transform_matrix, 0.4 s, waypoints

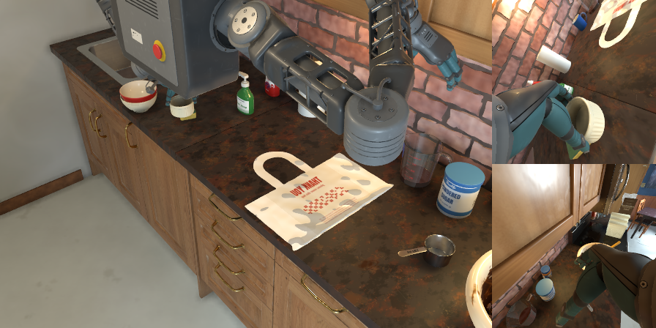R 406 -429 537, 47 18 -87, 17 -98 -12, 96, tips 15 -12 123, 21 106 124, 4 106 125, -13 107 122. L 211 402 150, 16 33 -93, -90 44 0, 82, tips 15 1 126, 21 -97 126, 4 -96 125, -13 -93 122. Base. Camera -556 -956 1049, 49 62 -61, 78 -63 -1
right matrix: 0.868 0.168 0.467 0.406 0.091 -0.979 0.183 -0.429 0.488 -0.117 -0.865 0.537; gripper: 0.096; thumb: 0.015 -0.012 0.123; index: 0.021 0.106 0.124; middle: 0.004 0.106 0.125; ring: -0.013 0.107 0.122
left matrix: -0.410 -0.897 0.163 0.211 -0.835 0.441 0.329 0.402 -0.367 -0.001 -0.930 0.150; gripper: 0.082; thumb: 0.015 0.001 0.126; index: 0.021 -0.097 0.126; middle: 0.004 -0.096 0.125; ring: -0.013 -0.093 0.122
base: 0.000 0.000 0.000

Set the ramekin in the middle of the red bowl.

right matrix: 0.868 0.167 0.467 0.406 0.091 -0.979 0.182 -0.429 0.487 -0.116 -0.865 0.537
left matrix: -0.187 -0.979 0.076 0.199 -0.912 0.202 0.358 0.506 -0.366 -0.002 -0.931 0.167; gripper: 0.067; thumb: 0.015 -0.035 0.126; index: 0.020 -0.073 0.127; middle: 0.005 -0.082 0.125
